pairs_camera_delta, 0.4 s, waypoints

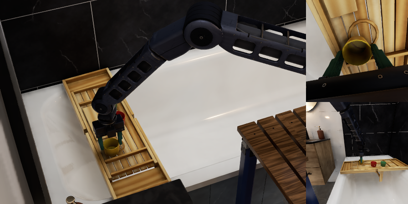R -163 162 1976, 4 75 67, 94 -26 24, 63. Camera 2047, -4 -74 -67

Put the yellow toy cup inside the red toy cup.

position x=-2 y=-40 z=-29 grip=-3
